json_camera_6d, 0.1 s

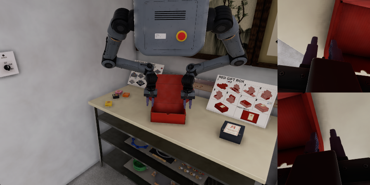R 356 103 1349, 7 91 41, 98 1 -19, 27. L 86 88 1395, -1 90 43, 99 9 -15, 27. Base. Camera 1533, -2 -92 -39
{"right": {"position": [0.356, 0.103, 1.349], "rotation": [0.174, -0.421, 0.890, 0.982, 0.006, -0.189], "gripper": 0.027}, "left": {"position": [0.086, 0.088, 1.395], "rotation": [0.168, -0.423, 0.890, 0.986, 0.086, -0.145], "gripper": 0.027}, "base": [0.000, 0.000, 0.000]}

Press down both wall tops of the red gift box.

{"right": {"position": [0.354, 0.105, 1.350], "rotation": [0.173, -0.421, 0.890, 0.982, 0.006, -0.188], "gripper": 0.027}, "left": {"position": [0.088, 0.089, 1.397], "rotation": [0.168, -0.423, 0.890, 0.986, 0.086, -0.145], "gripper": 0.027}, "base": [0.000, 0.000, 0.000]}
